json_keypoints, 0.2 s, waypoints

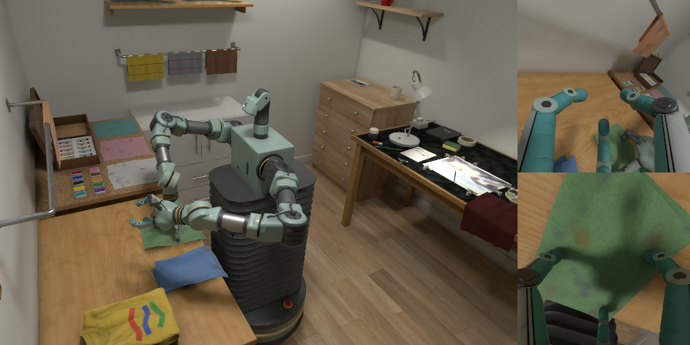R 442 53 815, 0 -1 -100, -3 -100 1, 130, tips 0 -73 146, 63 36 147, -63 36 147. L 588 235 1050, 66 -70 -27, -20 -51 84, 55, tips 0 35 147, 31 -18 147, -30 -17 147. Base. Camera 721 1303 1822, -41 -76 -50, -89 45 4
{"right": {"points": [441.9, 53.4, 934.8, 444.2, 127.5, 814.4, 439.3, -22.2, 815.3], "thumb": [0.0, -72.7, 146.4], "index": [63.0, 36.5, 146.5], "middle": [-63.5, 36.3, 146.6]}, "left": {"points": [508.2, 318.6, 1082.1, 580.5, 215.8, 1080.9, 595.3, 254.1, 1018.5], "thumb": [0.0, 35.4, 146.8], "index": [30.7, -17.7, 146.5], "middle": [-30.5, -17.4, 146.5]}, "base": [0.0, 0.0, 0.000]}

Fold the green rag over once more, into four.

{"right": {"points": [440.8, 52.9, 937.1, 442.9, 126.2, 816.5, 438.0, -22.2, 817.7], "thumb": [0.0, -72.7, 146.8], "index": [61.8, 36.4, 146.9], "middle": [-64.0, 36.2, 146.7]}, "left": {"points": [508.4, 318.6, 1081.9, 580.7, 215.8, 1080.7, 595.5, 254.1, 1018.3], "thumb": [0.0, 35.1, 146.7], "index": [31.2, -17.8, 146.4], "middle": [-30.5, -17.5, 146.5]}, "base": [0.0, -0.1, 0.000]}
